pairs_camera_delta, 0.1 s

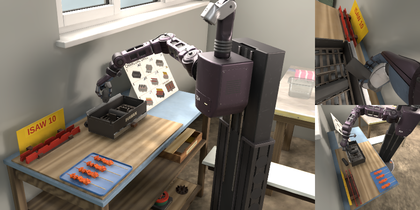R -273 -50 1739, 9 90 43, -98 15 -11, 28, tips 12 18 104, 20 58 105, 6 58 105, -9 36 47, -18 35 43. Base. Camera 844, 2 -91 -41

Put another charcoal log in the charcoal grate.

position x=+8 y=+14 z=-29 rotation rx=+0.0 ry=-9.8 rz=-3.9 grip=-15 thumb thumb_x=+2 thumb_y=+13 thumb_z=-3 index index_x=-1 index_y=-6 index_z=-1 middle middle_x=+0 middle_y=-6 middle_z=-2 ring ring_x=+0 ring_y=+0 ring_z=+0 little little_x=+0 little_y=+0 little_z=+0 | base forward=+0 left=+0 turn_left=+0.0
